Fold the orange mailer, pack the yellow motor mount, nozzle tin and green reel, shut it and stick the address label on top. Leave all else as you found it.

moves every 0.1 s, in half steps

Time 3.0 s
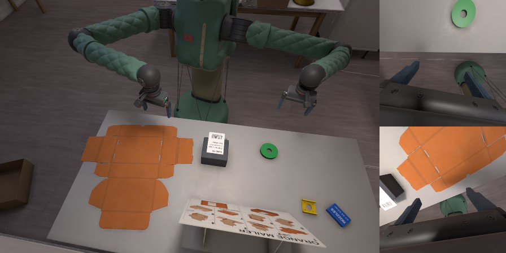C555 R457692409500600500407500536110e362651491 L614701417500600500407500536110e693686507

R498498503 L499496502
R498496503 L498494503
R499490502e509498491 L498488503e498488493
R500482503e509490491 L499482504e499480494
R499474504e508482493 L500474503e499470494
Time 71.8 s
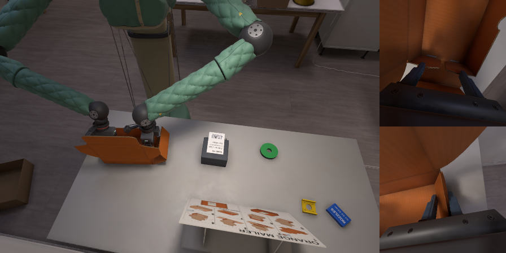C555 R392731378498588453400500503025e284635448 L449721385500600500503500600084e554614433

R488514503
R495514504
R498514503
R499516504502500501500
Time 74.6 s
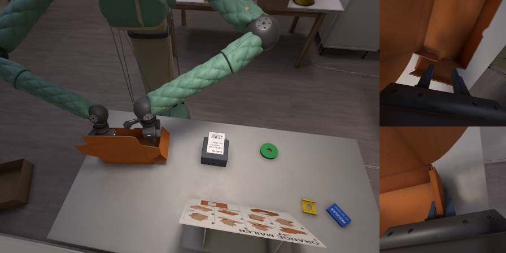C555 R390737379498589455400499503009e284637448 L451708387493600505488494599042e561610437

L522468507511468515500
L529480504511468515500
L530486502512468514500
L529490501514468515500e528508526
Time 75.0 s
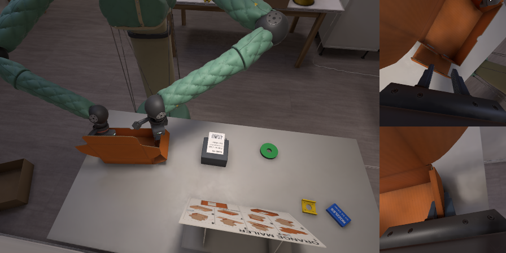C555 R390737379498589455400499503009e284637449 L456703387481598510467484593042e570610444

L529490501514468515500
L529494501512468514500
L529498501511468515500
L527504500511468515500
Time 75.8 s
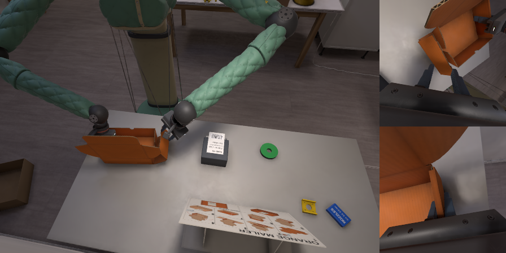C555 R390737379498589455400499502009e284637449 L468705387455589512435459564042e583615459

L524514495511468515500
L522514497512468514500
L524514495514468515500
L520518493512468514500
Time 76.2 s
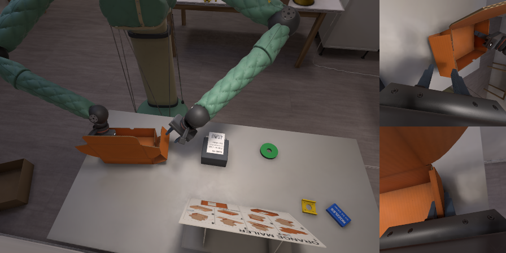C555 R390737379498589455400499502009e284637449 L473708385443582508428446543042e588617466

L514524488511468515500
L505530484511468515500
L501536478512468514500e486532495
L493538475512468514500
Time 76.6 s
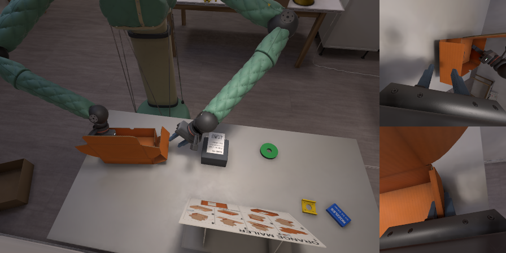C555 R390737379498589455400499502009e284637449 L476715381434575500427435521042e589623469

L492538474509470514500
L491534479507476510500
L495524484505482506500
L495512494504490505500
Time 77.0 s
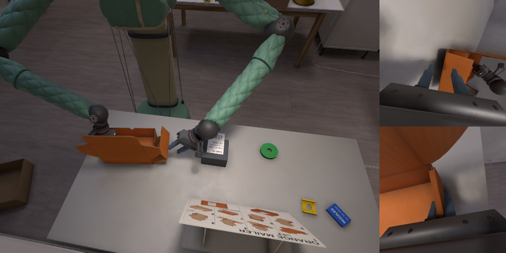C555 R390737379498589455400499502009e284637449 L474722376429570493430429503042e586628469

L498502499
hold
hold
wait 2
L495496504
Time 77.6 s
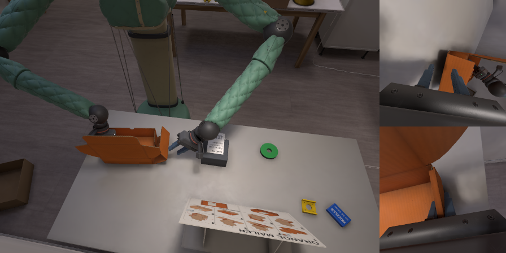C555 R390737379498590455400499502009e284637449 L474723376428569492431428502042e586629469

hold
hold
hold
L477516501
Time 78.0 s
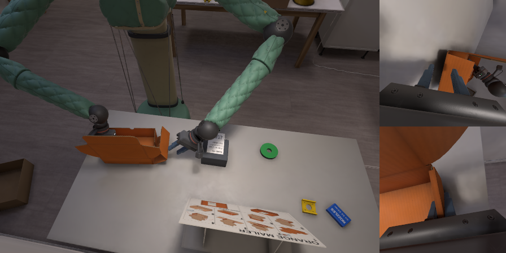C555 R390737379498590455400499502009e284637449 L474723376428569492431428502042e586629469

L456532500498498499500
L437522501e459522461
L436496500e463506458
L430476504498498496500e465488452
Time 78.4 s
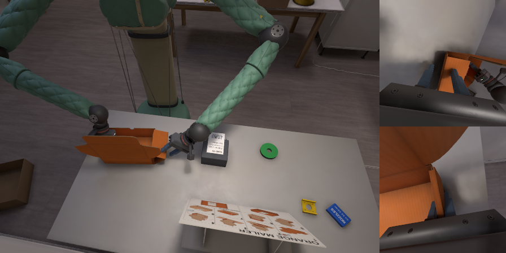C555 R390737379498590455400499503009e284637449 L463726376428569491431428502043e581632463

L430472504497498490500
L433478503496496485500
L446484503494494481500
L458492504490492476500
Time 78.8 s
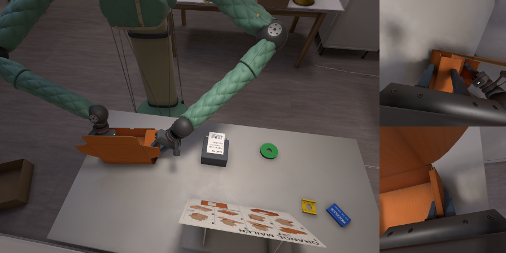C555 R390737379498589455400499503009e284637448 L451722376435575487424435501043e575624453

L464498506487492471500
L478502503488494472500e458462449
L490504503489494477500
L496506502493494480497
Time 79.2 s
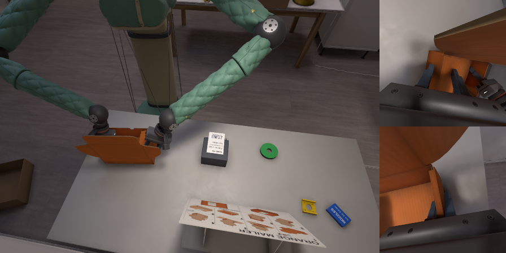C555 R390737379498589455400499503009e284637448 L446723376451584477413450502043e569615445

L496508505491494481509
L496508505491496481500
L495508504491496481500
L495508504491496481500
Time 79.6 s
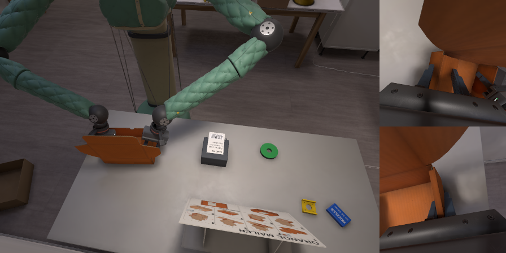C555 R390737379498589455400499503009e284637448 L446724376464588470407463502042e566617442

L495510504491498481500
L495512504493498482500
L496512502493498482500e465510477
L498512503491498481500e467508478
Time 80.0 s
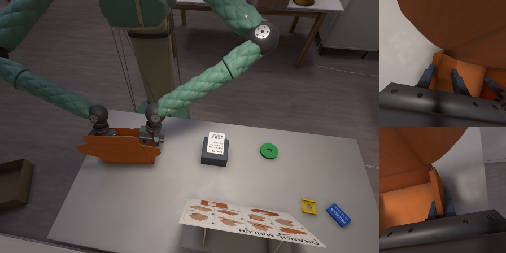C555 R390737379498589455400499503009e284637448 L445726376477590464403477502042e561618439

L498512503491498481500e467508478
L498512503490498483500
L498512503490498483500
L498512503491500481500
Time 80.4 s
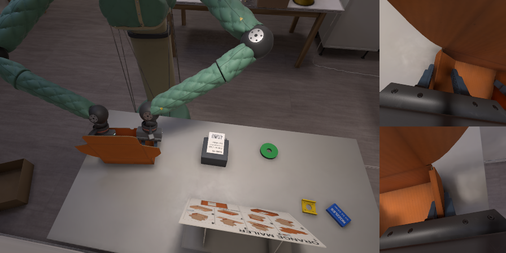C555 R390737379498589455400499503009e284637448 L445728376490590457401490502042e556619436

L499512504493500482490
L505512504494500488482
L513514502498500493490
L515514503500500497490
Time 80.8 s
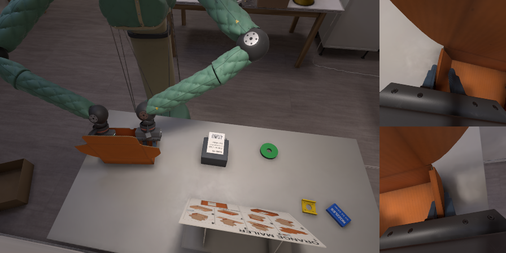C555 R390737379498589455400499503009e284637448 L447730376499588453400500502028e553620434

L513518502501500498490
L514518501501500498475
L516514502
L508514503e492506497
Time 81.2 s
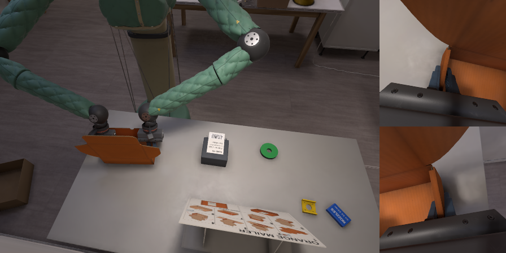C555 R390737379498589455400499503009e284637448 L449732376499588453400500503011e554621435

Le489506495
L502514504
hold
hold
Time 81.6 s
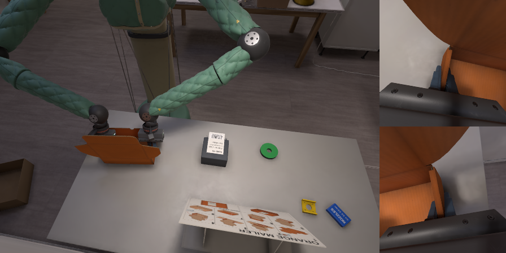C555 R390737379498589455400499503009e284637448 L449732376499588452400500503009e554621435

L500520503
L500528503
L499532504
L499534504
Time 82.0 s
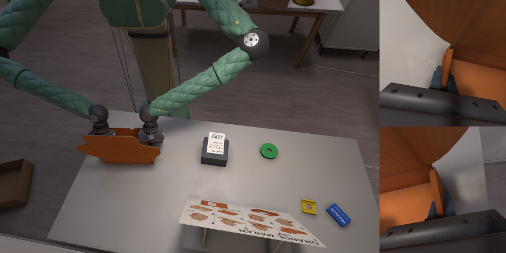C555 R390737379498589455400499503009e284637448 L449734376499588452400501503009e553622435

L499534504
L499534504
L499538504e484520495
L499542504e481524496
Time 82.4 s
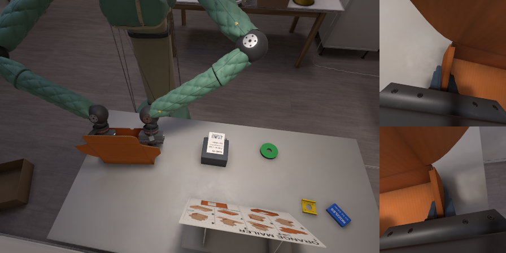C555 R390737379498589455400499503009e285637448 L449736376499588453400501502009e553623435

L499540502e484526498
L499536502497500500500e486528499
hold
hold
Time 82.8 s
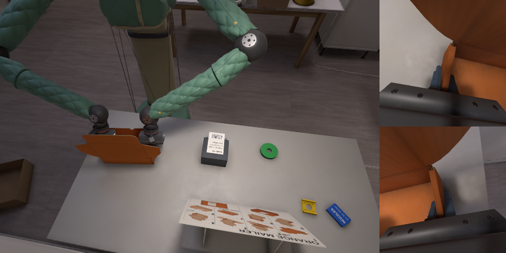C555 R390737379498589455400499503009e285638448 L449737376499589455400501502009e552623434

R499502502 L500524500
R499500502 L499512502
R500496503 L497502500
R500494503494500501521 L497492500494500501521
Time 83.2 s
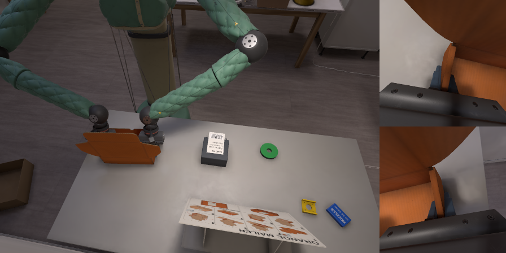C555 R390737379498589455400499503009e284637448 L449737376499589455400501503009e553623435

L497490500
hold
R499498504
hold
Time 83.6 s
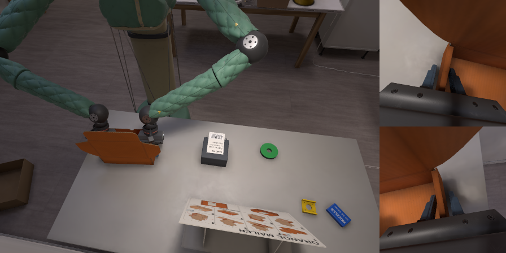C555 R390736379498589454400499503030e284637449 L448736376499589454400500503030e553623435

hold
R499498504 L502496504
R499480512 L501480513e498492496
R500460524 L501458523e504482498
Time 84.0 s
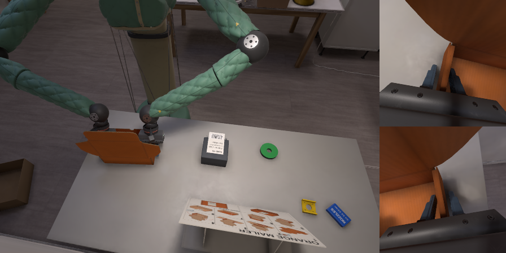C555 R391735379498589454400499503030e283637449 L449735377499588453400500502030e554622435

R500436534 L500436534e516470502
R498422543 L503424544e521466505
R493418547501500498500 L510420547e526464509
R483424547503500500510 L519424546503500500510e532462514
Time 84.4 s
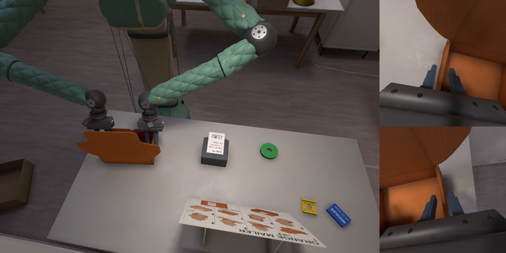C555 R390719388498588453400500503030e277630451 L450720385499588453400500503030e560615437

R462440542504500501500 L539438541506500499500e544464525
R441452536507500500500 L558452535507500500500e553466536
R420466535510500500500 L580468533510500500500e562468548
R408478534510500500500 L591478532511500498500e564470554
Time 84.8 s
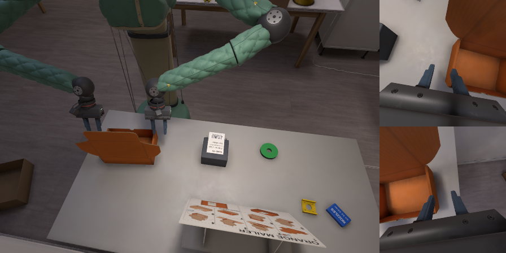C555 R378709396498591458400499503040e265622459 L461709393499590457400500503040e573606446

R406484533510500500500 L592482527511500498500e565470557
R410484531511500498500 L590482526510500500500e558470557
R424486526510500500500 L575486523508500499500
R444488519507500500500 L554490517507500500500
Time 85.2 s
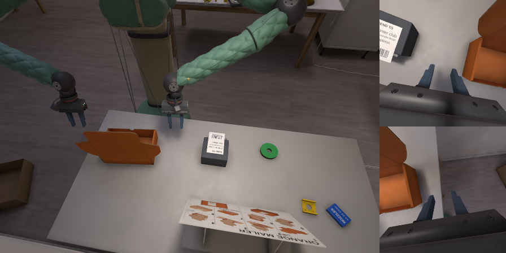C555 R360706402499593464400500503040e252615472 L479706398499593464400500503040e586600459

R470494510 L530494510
R490498503
L500500500
hold
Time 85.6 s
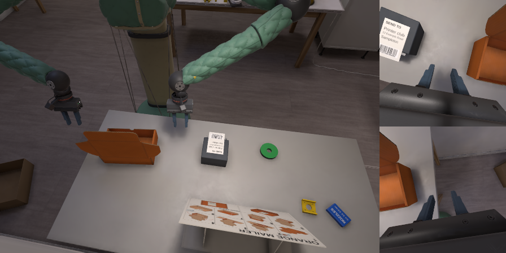C555 R356705403499594466400500502040e250614475 L483706399499594466400500503040e589600463

hold
hold
R498496506 L501496506
hold
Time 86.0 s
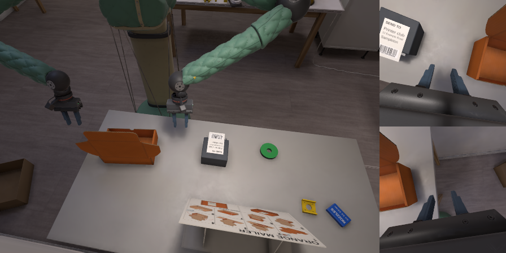C555 R356705403499594466400500503040e250614475 L483705399499594466400500503040e589600463

R498498503
hold
R499498502
L500498503
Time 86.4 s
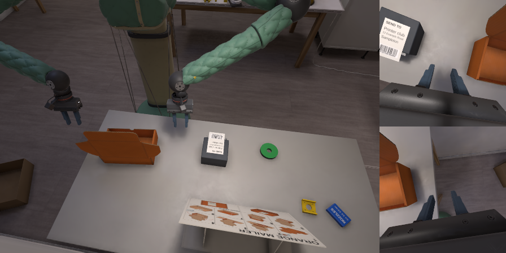C555 R356705403499594466400499503040e249614476 L483706399499594466400500503040e589600463

B501503499
B505510497
B511521493
B517532490
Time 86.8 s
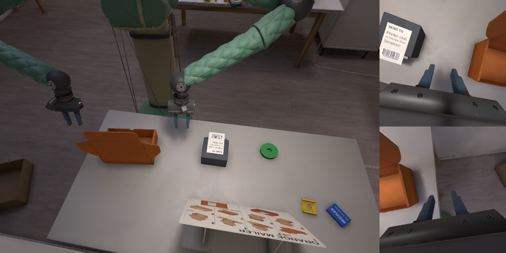C555 R358705401499594465400500504040e253614475 L486705396499594465400500504040e592600459

B522542487
B525549485
B527552484
B529555483
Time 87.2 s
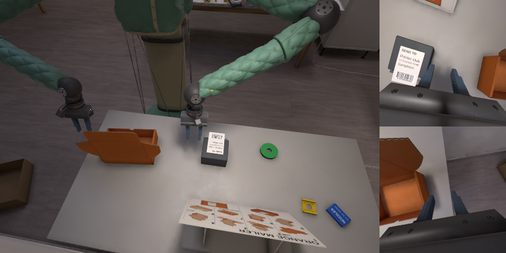C555 R373705392496594466400499508040e269614470 L500706380497594466400500508040e607600441

B528552484
B526549485
B522542487
B517535489
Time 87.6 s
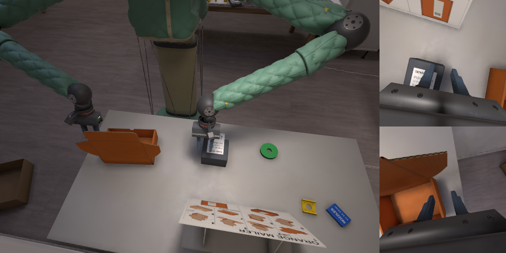C555 R384705383495594466401499513040e284614467 L511706366495594466401500513040e621600421

B512525492
B506512497
hold
hold
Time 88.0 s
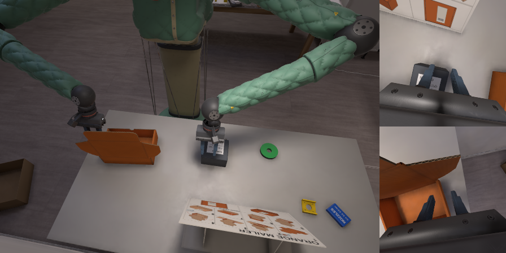C555 R387705381495594466401499513040e288614466 L513705364495594466401500513040e625599415

hold
hold
hold
hold
